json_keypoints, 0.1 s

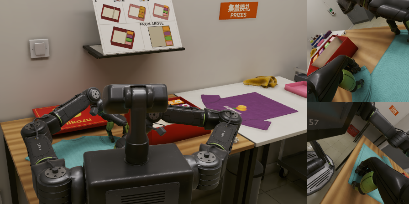R 301 -32 15, -1 2 -100, -25 97 2, 26, tips 15 27 124, 21 67 125, 4 68 125, -12 69 121, -28 71 109. L 513 -34 17, -1 -3 -100, 20 98 -3, 27, tips 15 -26 125, 21 -68 125, 4 -68 125, -13 -69 121, -28 -72 110. Base. Camera -805 195 731, 89 -26 -37, -26 -96 4
{"right": {"points": [302.5, -34.1, 135.1, 307.1, -54.2, 14.7, 295.9, -9.8, 15.6], "thumb": [15.1, 26.6, 123.8], "index": [21.1, 67.4, 124.9], "middle": [3.8, 67.5, 124.8], "ring": [-12.3, 69.2, 121.4], "little": [-28.0, 71.3, 109.4]}, "left": {"points": [514.5, -30.7, 137.2, 517.9, -11.0, 16.5, 508.6, -57.5, 18.0], "thumb": [15.1, -25.6, 124.6], "index": [20.8, -68.0, 125.0], "middle": [4.2, -68.1, 125.2], "ring": [-12.5, -68.8, 121.4], "little": [-28.0, -71.6, 109.6]}, "base": [0.0, 0.0, 0.000]}

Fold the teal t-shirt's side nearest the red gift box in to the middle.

{"right": {"points": [302.9, -33.9, 132.5, 307.8, -56.8, 12.0, 295.3, -7.6, 12.9], "thumb": [15.2, 23.6, 125.0], "index": [21.1, 68.6, 125.5], "middle": [3.8, 69.5, 125.8], "ring": [-12.4, 69.2, 121.4], "little": [-27.9, 71.6, 109.4]}, "left": {"points": [514.6, -30.8, 136.3, 518.1, -10.5, 15.6, 508.5, -58.2, 17.1], "thumb": [15.1, -25.0, 124.4], "index": [20.8, -68.3, 125.0], "middle": [4.2, -69.1, 125.2], "ring": [-12.6, -68.8, 121.5], "little": [-27.9, -72.0, 109.6]}}
